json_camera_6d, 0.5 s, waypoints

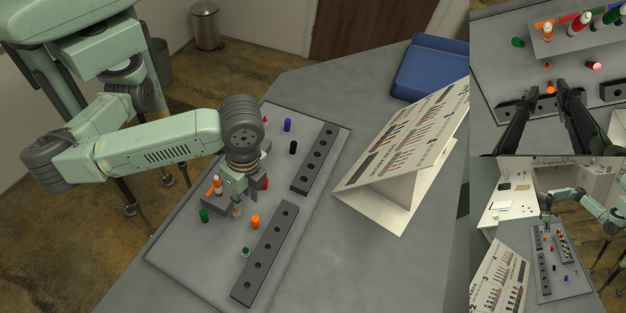R 23 95 660, 5 61 79, 69 -60 42, 29. Base. Camera 707, -5 -62 -78
{"arm": {"position": [0.023, 0.095, 0.660], "rotation": [-0.726, -0.521, 0.449, 0.686, -0.595, 0.419], "gripper": 0.029}, "base": [0.000, 0.000, 0.000]}

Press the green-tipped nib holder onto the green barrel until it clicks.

{"arm": {"position": [0.022, 0.192, 0.645], "rotation": [-0.725, -0.513, 0.460, 0.686, -0.591, 0.424], "gripper": 0.029}, "base": [0.000, 0.000, 0.000]}
